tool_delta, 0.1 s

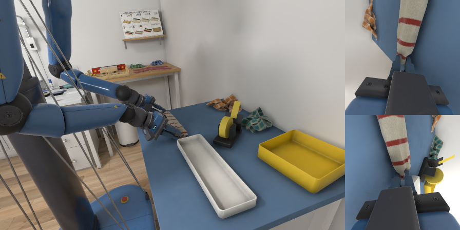R -22 374 615, 76 62 21, 59 -79 17, 15. L -92 375 856, 76 61 22, -59 79 -17, 16. Base. Camera 397, -4 42 91, 100 10 0

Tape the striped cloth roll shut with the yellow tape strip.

R499498492500500500500 L499502492500500500500 B500500500
